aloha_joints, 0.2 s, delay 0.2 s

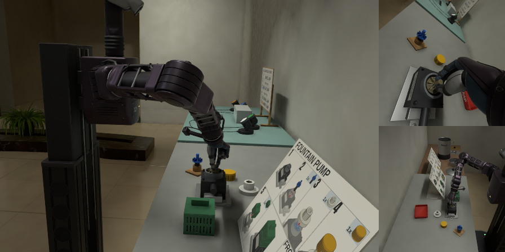R joints 100 48 -126 125 60 -28 27, 399 -67 114, 0 0 -100, 43 90 0, 6, tips 13 29 104, 20 47 105, 6 48 105, -8 34 53, -18 33 48. Torso joints 685. Base. Camera 328 -1035 473, -2 97 -23, 100 2 3
[1.742, 0.843, -2.204, 2.189, 1.047, -0.482, 0.463, 0.07, 0.013, 0.029, 0.104, 0.020, 0.047, 0.105, 0.006, 0.048, 0.105, -0.008, 0.034, 0.053, -0.018, 0.033, 0.048, 0.685, 0.000, 0.000, 0.000]

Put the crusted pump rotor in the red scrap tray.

[1.895, 0.859, -2.144, 2.192, 1.360, -0.554, 0.299, 0.00, 0.014, 0.036, 0.102, 0.019, 0.042, 0.104, 0.005, 0.042, 0.103, -0.008, 0.034, 0.051, -0.017, 0.033, 0.045, 0.682, 0.000, 0.000, 0.000]
